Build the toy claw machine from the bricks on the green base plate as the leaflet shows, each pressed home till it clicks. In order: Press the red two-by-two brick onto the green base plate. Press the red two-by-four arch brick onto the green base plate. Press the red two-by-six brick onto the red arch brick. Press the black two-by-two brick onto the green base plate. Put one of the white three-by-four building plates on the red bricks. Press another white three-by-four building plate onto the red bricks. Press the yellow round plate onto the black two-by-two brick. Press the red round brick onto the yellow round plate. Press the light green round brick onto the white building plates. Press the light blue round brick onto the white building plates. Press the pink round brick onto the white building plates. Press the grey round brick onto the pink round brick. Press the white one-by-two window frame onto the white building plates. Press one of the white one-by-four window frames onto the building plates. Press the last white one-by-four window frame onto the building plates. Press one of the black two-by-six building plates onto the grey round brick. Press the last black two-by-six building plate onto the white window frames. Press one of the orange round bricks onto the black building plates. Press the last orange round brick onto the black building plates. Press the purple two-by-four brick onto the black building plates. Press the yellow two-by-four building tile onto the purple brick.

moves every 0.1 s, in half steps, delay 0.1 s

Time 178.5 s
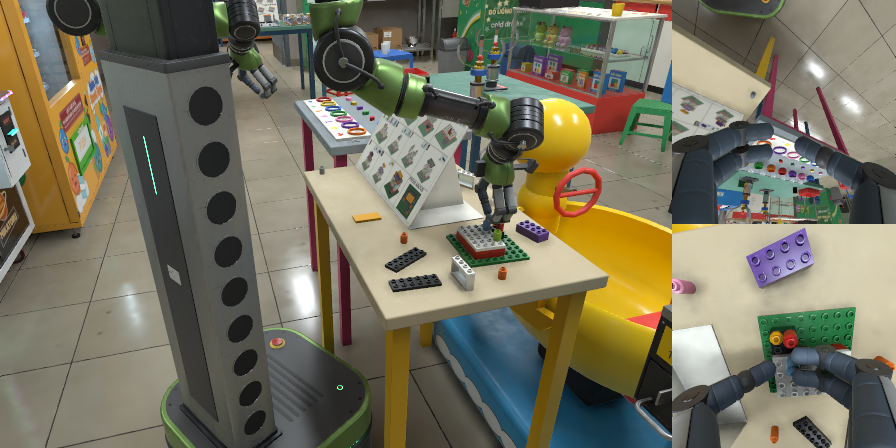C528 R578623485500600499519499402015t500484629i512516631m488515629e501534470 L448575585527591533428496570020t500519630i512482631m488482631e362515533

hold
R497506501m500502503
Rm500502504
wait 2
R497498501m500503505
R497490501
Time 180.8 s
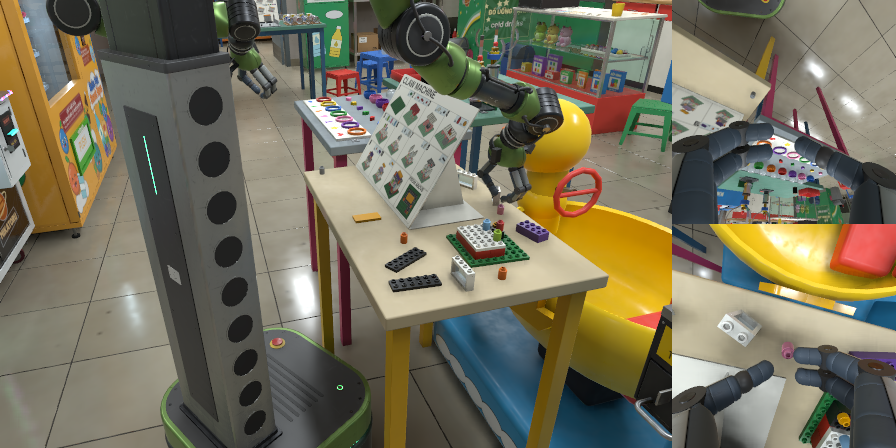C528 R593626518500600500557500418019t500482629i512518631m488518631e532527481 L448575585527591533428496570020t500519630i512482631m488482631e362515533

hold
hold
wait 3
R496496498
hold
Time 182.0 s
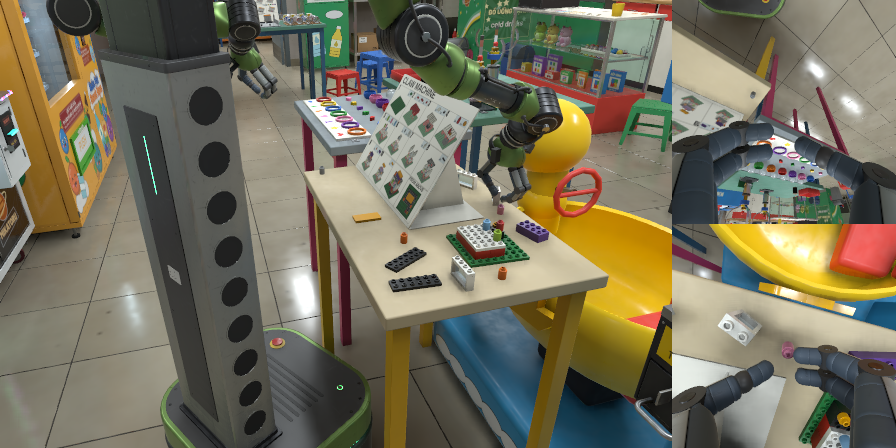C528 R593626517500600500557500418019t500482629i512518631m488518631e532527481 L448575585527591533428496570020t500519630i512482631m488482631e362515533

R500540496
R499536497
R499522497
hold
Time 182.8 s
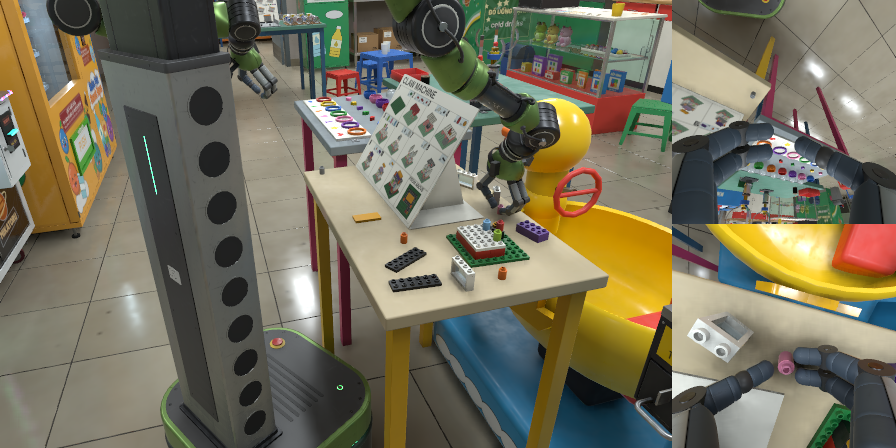C528 R593634517500600500557500418015t500483629i512515631m488516631e539524483 L448575585527591533428496570020t500519630i512482631m488482631e362515533

Rt500505500i500494499m500495500
Rt500500501i500499500m500495500
Rt500499500m500495500
Rm500495500
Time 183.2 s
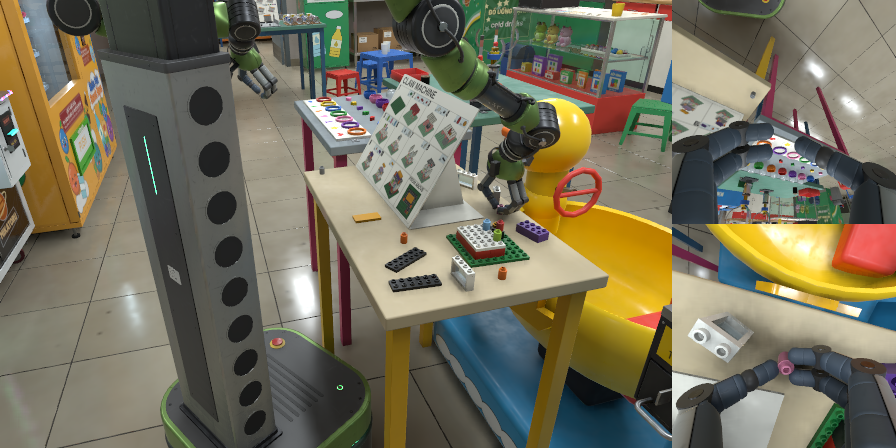C528 R593633517500600500557500418008t500486630i512513631m488510631e538524483 L448575585527591533428496570020t500519630i512482631m488482631e362515533

Rt500502499i500499499m500500499
Rt500505498i500497499m500500499
hold
Rt500503499
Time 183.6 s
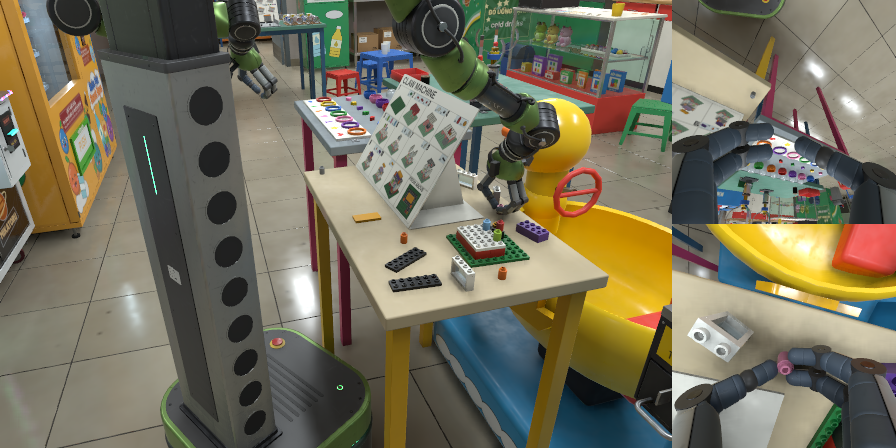C528 R593634517500600500557500418007t500487629i512512631m488509630e539524483 L448575585527591533428496570020t500519630i512482631m488482631e362515533

Ri500497498m500499499
hold
hold
R500492500
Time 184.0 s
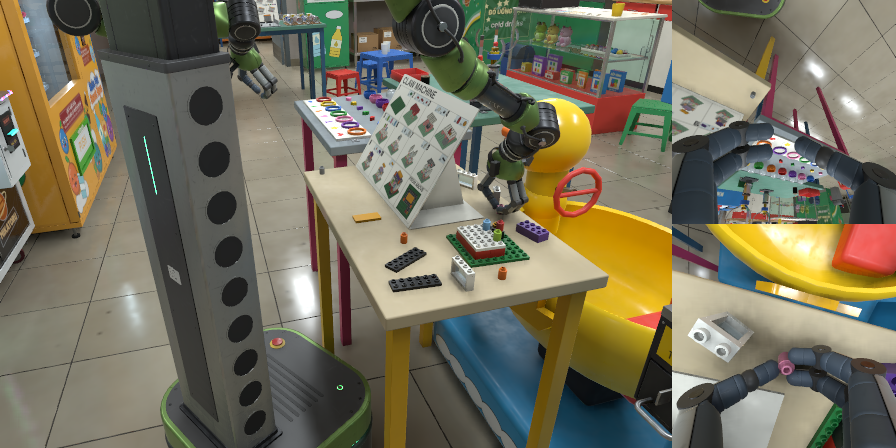C528 R593634517500600500557500418006t500487629i512512631m488509630e538524483 L448575585527591533428496570020t500519630i512482631m488482631e362515533

R500484500
R498476499500502500500
R496470494498508499500
R498468475492528498500
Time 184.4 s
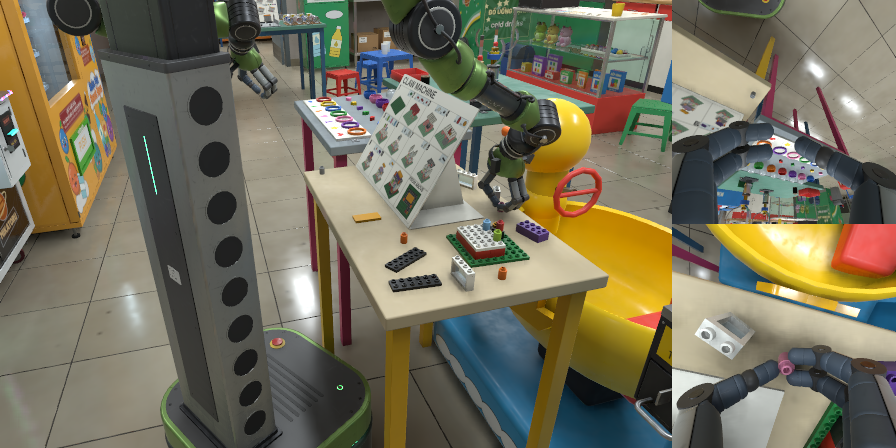C528 R593632517500600500556500417006t500487630i512512631m488509630e536525482 L448575585527591533428496570020t500519630i512482631m488482631e362515533

R496468452484554497500
R492464423480586495500
R482456401483608494500
R467446385490622493500i500496498
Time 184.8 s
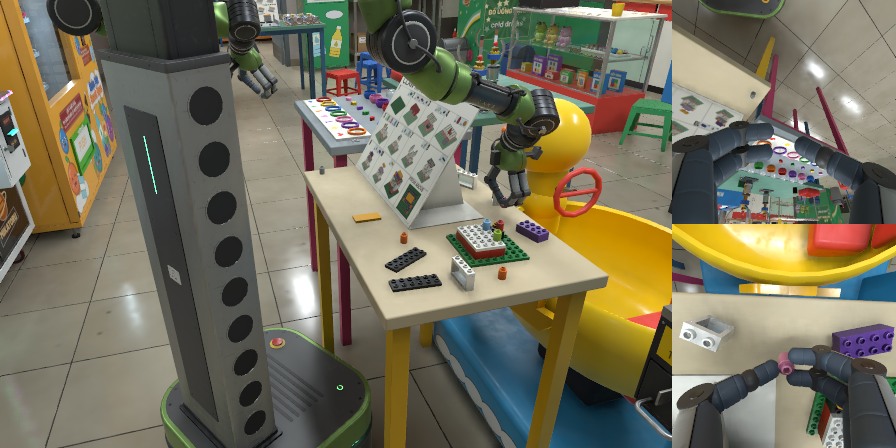C528 R593626510500600492531492405006t500487630i512512631m488509630e524530477 L448575585527591533428496570020t500519630i512482631m488482631e362515533

R452440380497626492500t500503498m500498499
R432446380502624492500
R421460386505618494500
R421486404507600494500
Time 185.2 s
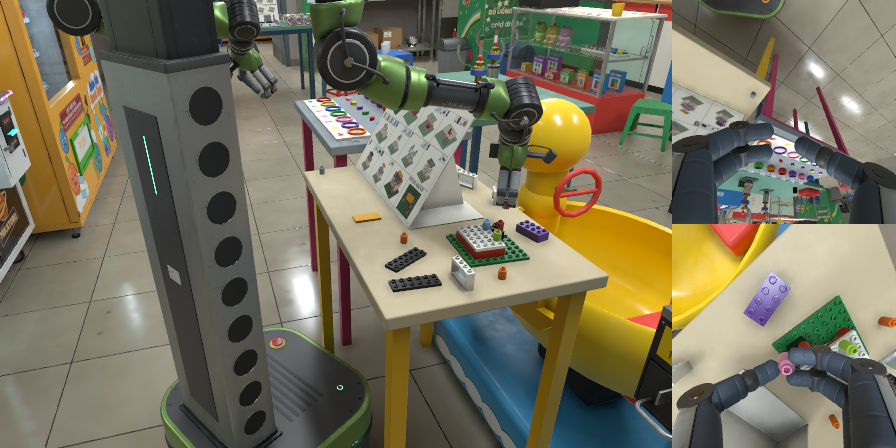C528 R584615486496599491449490414006t500488629i512512631m488509630e491535470 L448575585527591533428496570020t500519630i512482631m488482631e362515533

R435506426506578496500
R459522455504548497500
R482524478
R494520493t500502500
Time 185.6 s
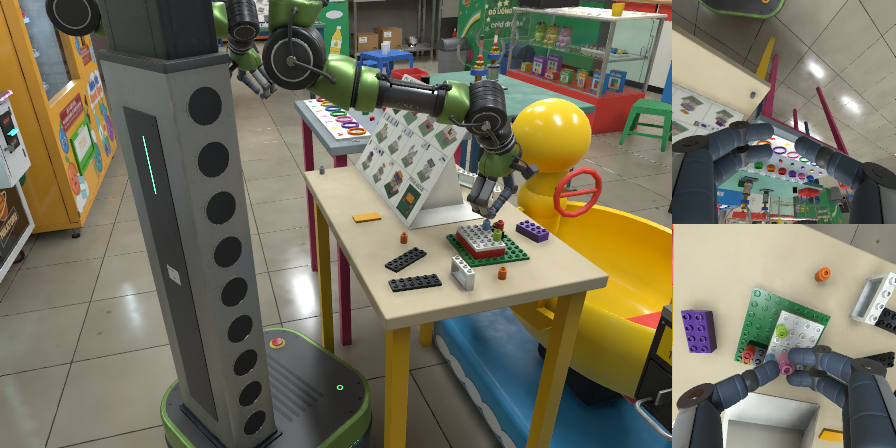C528 R573616474495600497417494444006t500488629i512512631m488509630e480533471 L448575585527591533428497570020t500519630i512482631m488482631e362515533

Rt500501500m500499500
hold
hold
hold
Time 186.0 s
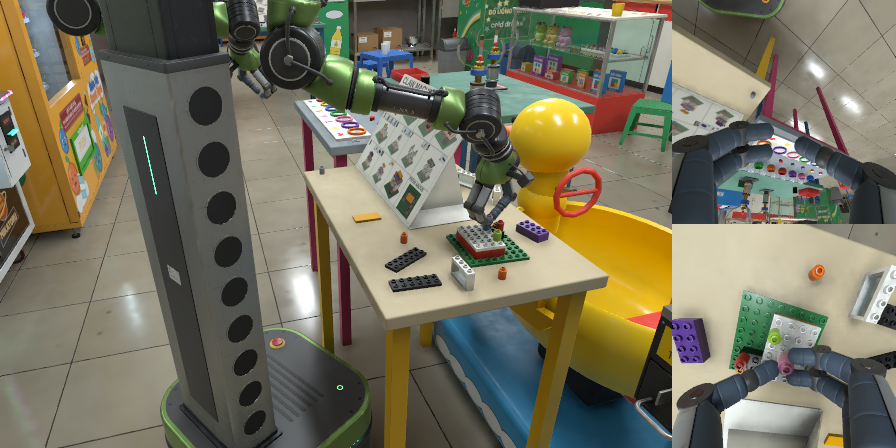C528 R573618474495600497417494445006t500487630i512512631m488509630e480533471 L448575585527591533428496570020t500519630i512482631m488482631e362515533

hold
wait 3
R502500501
hold
hold
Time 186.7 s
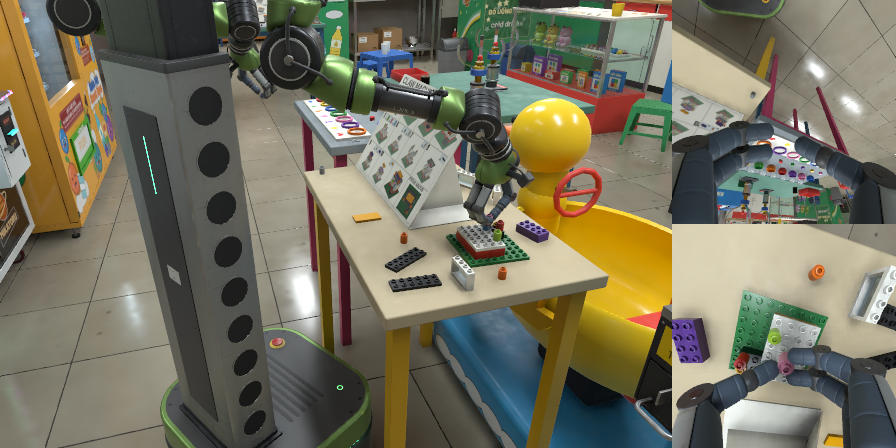C528 R573618474495600496417494445006t500487630i512512631m488509630e480533471 L448575585527591533428496570020t500519630i512482631m488482631e362515533

hold
R500518500
R500532500
R500534500
R502524501
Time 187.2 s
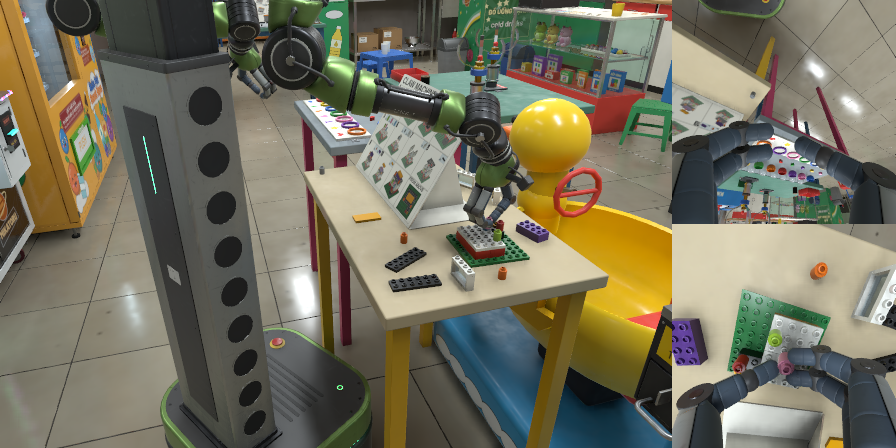C528 R573621474495600496417494445006t500487630i512512631m488509630e481533471 L448575585527591533428496570020t500519630i512482631m488482631e362515533

R500514500
R500510500
hold
hold
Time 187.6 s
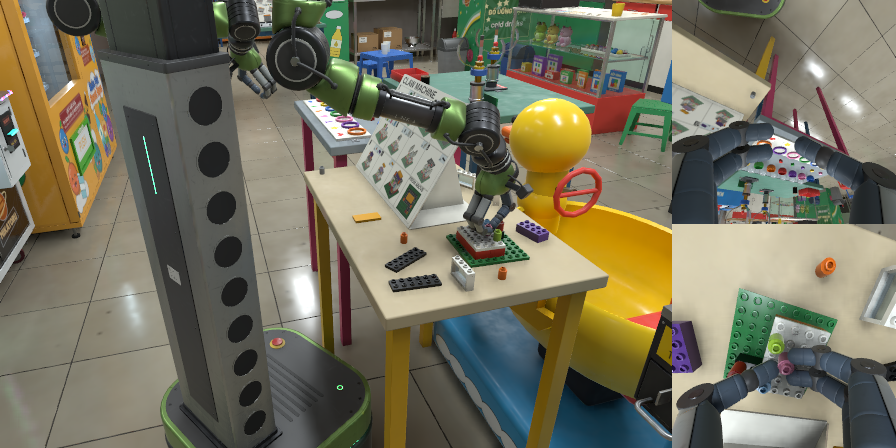C528 R574624474495600496417494445006t500487630i512512631m488509630e482534471 L448575585527591533428496570020t500519630i512482631m488482631e362515533

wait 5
R498500499
R498502499
R498506499
R500508500
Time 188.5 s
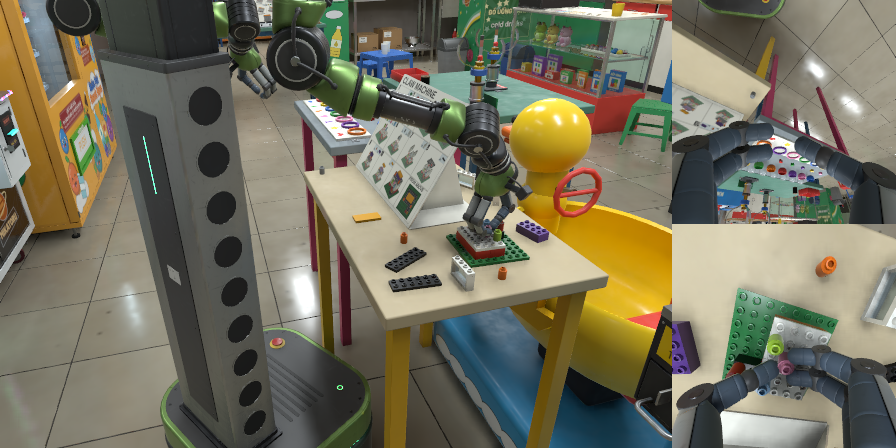C528 R573625474495600496417494445006t500487630i512512631m488509630e482534471 L448575585527591533428496570020t500519630i512482631m488482631e362515533

R502510501
R502510501t500502499
Rt500503499
Rm500499500
